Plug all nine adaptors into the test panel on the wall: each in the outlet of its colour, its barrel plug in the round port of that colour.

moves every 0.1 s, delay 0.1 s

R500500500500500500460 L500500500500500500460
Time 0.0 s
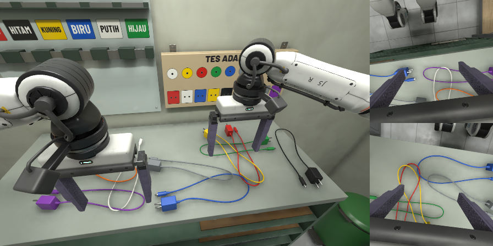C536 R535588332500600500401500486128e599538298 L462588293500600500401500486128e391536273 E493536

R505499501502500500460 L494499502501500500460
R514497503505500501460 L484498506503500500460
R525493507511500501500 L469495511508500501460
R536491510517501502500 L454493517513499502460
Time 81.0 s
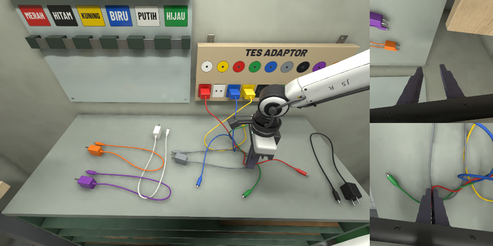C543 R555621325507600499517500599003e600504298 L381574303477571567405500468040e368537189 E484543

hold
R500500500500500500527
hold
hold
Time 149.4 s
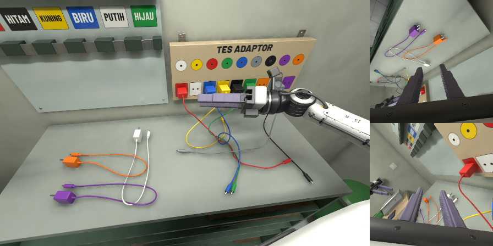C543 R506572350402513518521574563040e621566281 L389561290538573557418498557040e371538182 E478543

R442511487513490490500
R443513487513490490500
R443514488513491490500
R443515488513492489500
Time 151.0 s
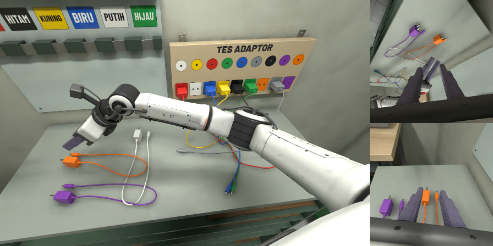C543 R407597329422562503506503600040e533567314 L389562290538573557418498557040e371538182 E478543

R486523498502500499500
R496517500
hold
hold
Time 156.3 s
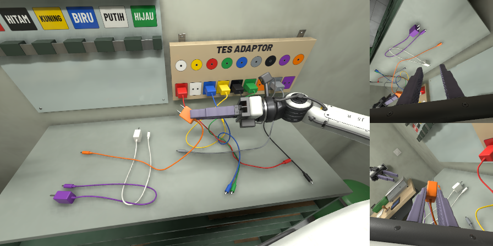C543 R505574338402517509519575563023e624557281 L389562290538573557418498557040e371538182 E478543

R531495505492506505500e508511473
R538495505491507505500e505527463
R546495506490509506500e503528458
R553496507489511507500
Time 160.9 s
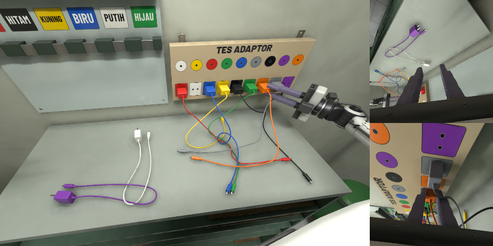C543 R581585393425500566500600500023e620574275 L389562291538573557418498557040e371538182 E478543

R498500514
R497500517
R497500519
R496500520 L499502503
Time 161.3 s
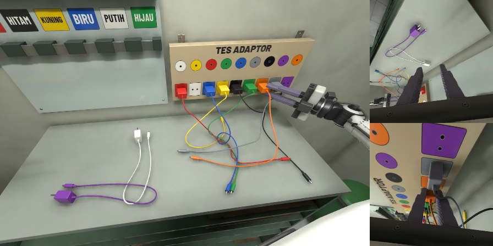C543 R581585394424500565500600500023e619574278 L389561291538573557418498557040e371538183 E478543

R496500522
R499504504499500500500 B500500500
hold
hold
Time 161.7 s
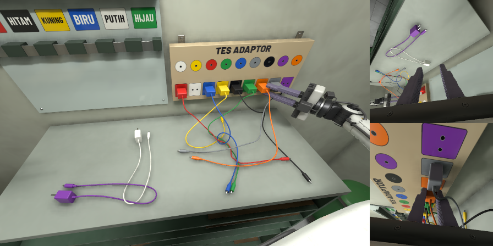C543 R581585394424500564500600500023e619574278 L389562290538573557418498557040e371538182 E478543

R499503503 L501500501
hold
R499503504
R499503507 L500500501
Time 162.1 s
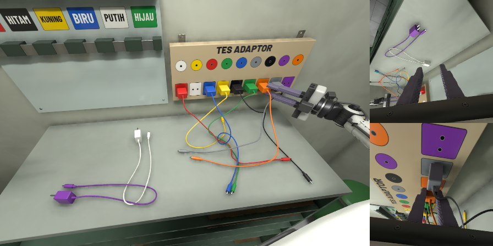C543 R581585393423500564500600500023e619574277 L389562291538573557418498557040e371538182 E478543

R498503510
hold
hold
hold
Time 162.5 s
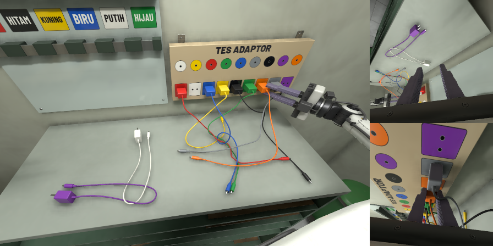C543 R581585394423500564500600500023e618574279 L389562291538573557418498557040e371538183 E478543

R499503511
R498503513
R498503516
R498503518
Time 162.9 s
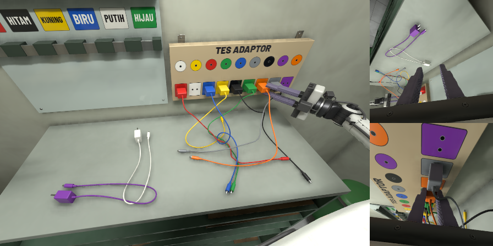C543 R581585395423500563500600500023e618574280 L389562291538573557418498557040e371538183 E478543

R498503521 L499502504
R497503523 L499502504
R499504504499500500500
R500504502
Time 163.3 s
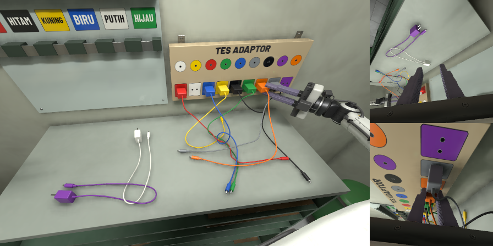C543 R581585396421500562500600500023e616574283 L389562291538573557418498557040e371538183 E478543

hold
R499504503 L501500501
R500504503 L501501503
R500504502499500500517
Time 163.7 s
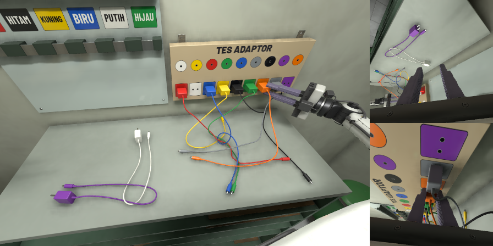C543 R581585394421500562500600500023e617574281 L389562291538573557418498557040e371538182 E478543

R500504500
R501504497 L500500501
R501504496
hold
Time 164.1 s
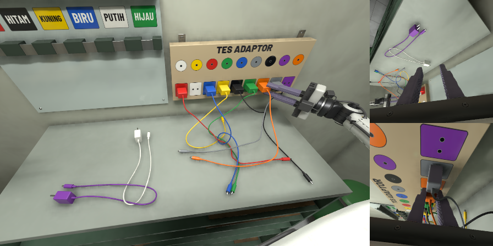C543 R581586393421500562500600500033e618574280 L389562291538573557418498557040e371538182 E478543

hold
R499501500
hold
hold
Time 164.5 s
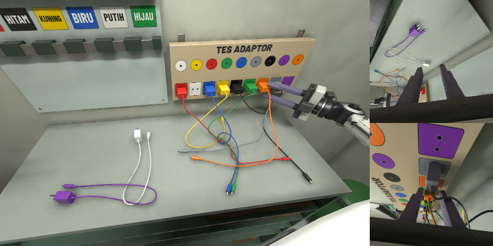C543 R581586393421500562500600499040e618574279 L389562291538573557418498557040e371538182 E478543

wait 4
R501500500
hold
hold
R509500491
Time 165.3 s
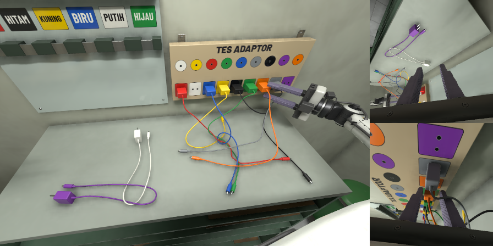C543 R581586393421500562500600499040e618574279 L389562291538573557418498557040e371538182 E478543

R519499482
R527492472498500503500
R528482466496499508500
R510471466495498512500
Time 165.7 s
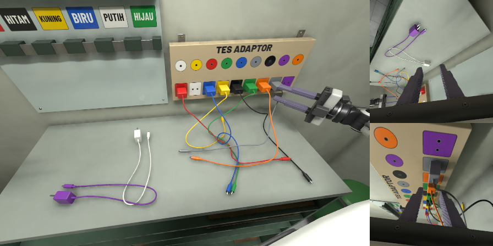C543 R591584384422499562496600497040e622572272 L389562291538573557418498557040e371538182 E478543

R487464471493498515500
R463470480492497516500
R447480489492496515500
R441487496491496515500
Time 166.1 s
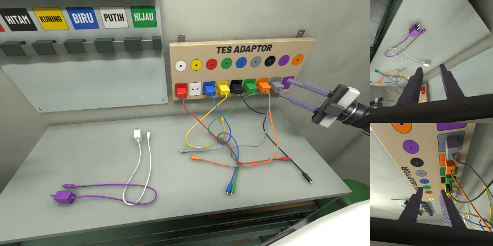C543 R582571373421489560476596485040e627570259 L389562291538573557418498557040e371538182 E478543

R441489498491495514500
R440488498491494514500
R440487498491494513500
R440486497490493512500
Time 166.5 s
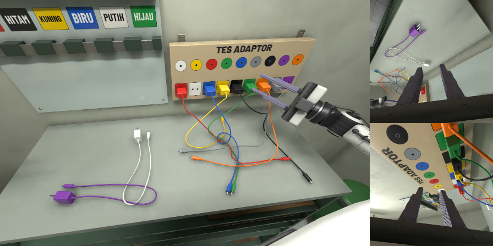C543 R556565371420480556458585470040e625574259 L389562291538573557418498557040e371538182 E478543

R441485496490493512500
R441483494490492511500
R441483493490492510500
R442482491490491509500
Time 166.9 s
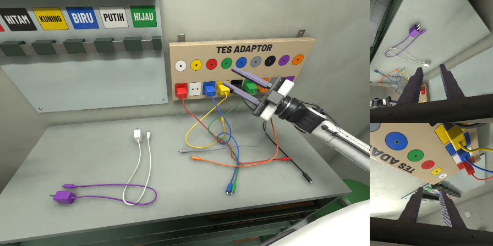C543 R530558369418474551448571452040e621577267 L389562291538573557418498557040e371538182 E478543

R442482489490491508500
R442482487489490507500
R442482485489490506500
R443481483490490505500
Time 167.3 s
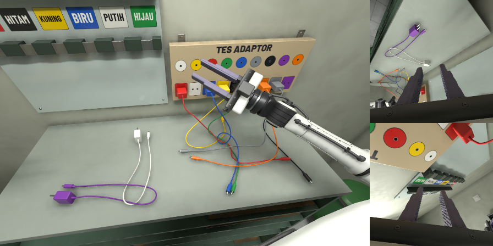C543 R504550363415471543448555435040e615579279 L389562291538573557418498557040e371538182 E478543

R444482481490489505500
R444483479490489503500
R444484476490489502500
R445485473490488501500
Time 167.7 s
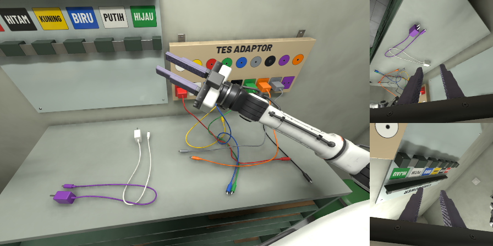C543 R480542354411471534456540420040e605578293 L389562291538573557418498557040e371538182 E478543

R446487471489488500500
R447490469489488499500
R448492466490488497500
R449495463491487495500
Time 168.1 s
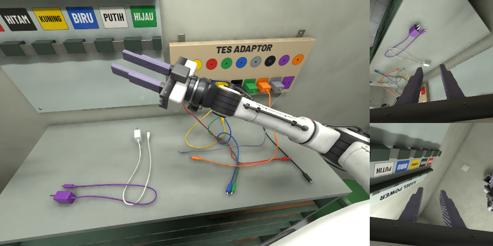C543 R456537340406475522472525407040e592573306 L389562291538573557418498557040e371538182 E478543

R451499460491487494500
R453505459490488492500
R455510457491489490500
R459516456492489488500
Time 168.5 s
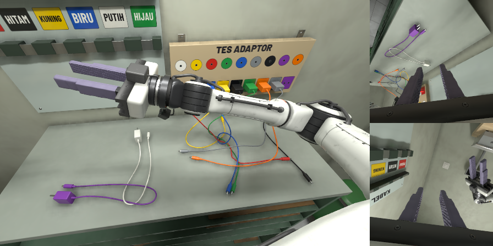C543 R435537322401486507492513401040e578563317 L389562291538573557418498557040e371538182 E478543

R463523456492489486500
R468532458493491484500
R473540461494493482500
R479548468496494480500e469460505
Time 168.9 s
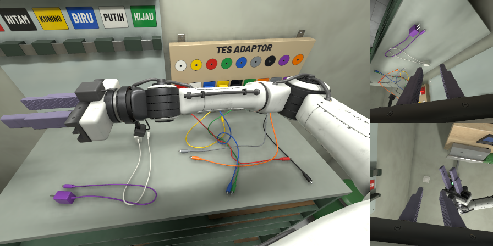C543 R420549302401508492508501400040e562550323 L389562291538573557418498557040e371538182 E478543

R485553475498496479500e467458501 Le500500501
R489558484499499478500e468461498
R493561492501501478500e464467494
R494561502503504479500e462473491
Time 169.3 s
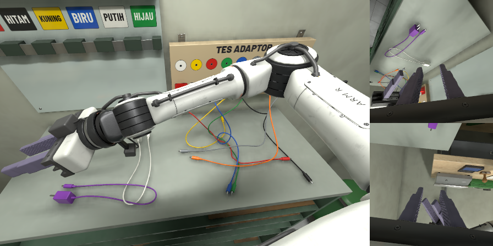C543 R414573293408538488511495401040e548534324 L389562291538573557418498557040e371538182 E478543

R493559508504505481500e461481489
R493553510504505484500e464494489
R493545509504504489500e471506491
R495534505502502494500
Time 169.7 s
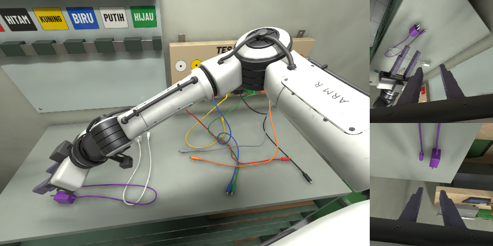C543 R411598296421561497503499400040e532528320 L389562291538573557418498557040e371538182 E478543

R497523501
R499512499
hold
hold
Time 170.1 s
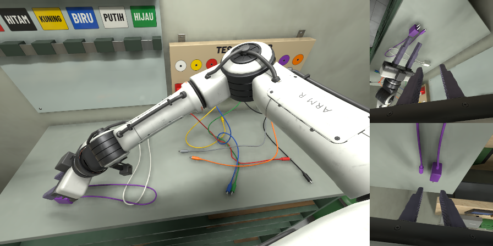C543 R409606297423563498502500400040e527533318 L389562291538573557418498557040e371538182 E478543

hold
hold
hold
R500499500
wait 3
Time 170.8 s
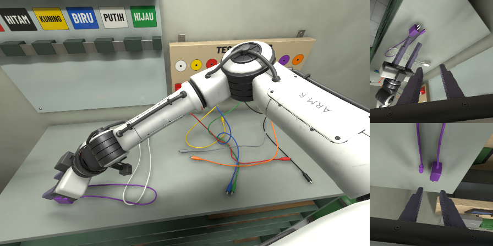C543 R409606297423563498502500400040e527533318 L389562291538573557418498557040e371538182 E478543

R503505499500501500500
R506511497500502500500
R506518497500504500500
R504523499500504501500
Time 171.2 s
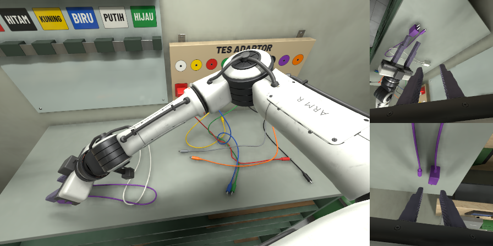C543 R411609296423563500500500400040e528536319 L389562291538573557418498557040e371538182 E478543

R502523500
R500519500500501500500
R500513500
R500508499
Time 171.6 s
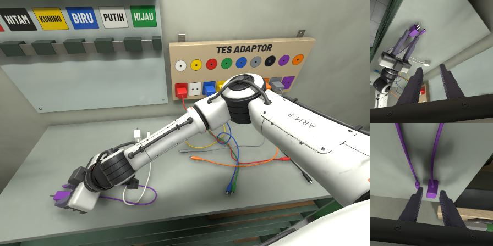C543 R412618296422563502497500400040e530547319 L389562291538573557418498557040e371538182 E478543

R500504500
hold
hold
R500500500500500500460
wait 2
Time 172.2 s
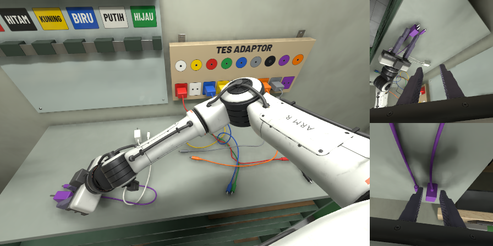C543 R412620296422563502497500400040e530549318 L389562291538573557418498557040e371538182 E478543

hold
hold
hold
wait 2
R500487500e500486502
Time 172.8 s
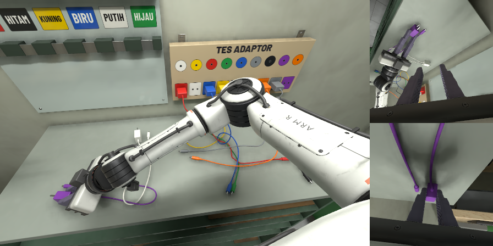C543 R412620296422563502497500400023e530550318 L389562291538573557418498557040e371538182 E478543

R502473501501500500500e502474504 L501501501
R512462506506501501500e513473507 L507503506501503503500
R524459512511503503500e525480509 L514508513501506506500
R538466519516506504500 L523513522501511511500
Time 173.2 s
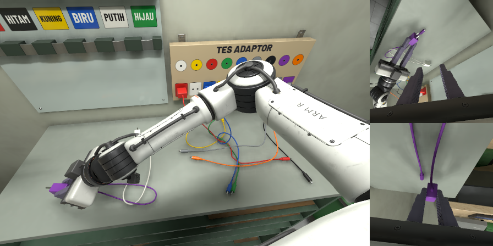C543 R415607298421561507496506400023e532541320 L391563293538574556420495560040e371538183 E478543

R547477523520507505500 L527517528502516516500
R549483525523508507500e541514506 L528518529503519519500
R549485525524510507500e536517503 L527517527503520521500
R548485524524511508500e531519500 L525516525503520522500
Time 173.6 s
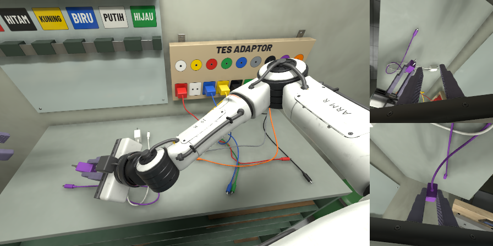C543 R435597308419548533483535408023e549541324 L403570304532581550441476577040e369542199 E478543

R547485524524511509500e529520498 L524515525504520521500
R547484524523512509500e526521496 L522514524504521521500
R548482523523514509500e523522495 L521513523503521522500
R548481523523514510500e521520494 L520513522503521522500
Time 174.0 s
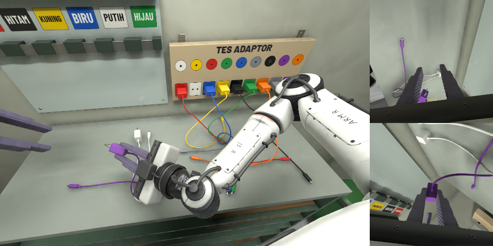C543 R456589318422521560462560430023e562550323 L413577315519587545479459589040e371543218 E478543

R548481522522514511500e525524491 L520513522504521522500
R550481521520515512500e533533484 L520513523504521521500
R552481520519516512500e538537478 L521512523503521521500
R554481520518516512500e535529477 L520511523503520522500
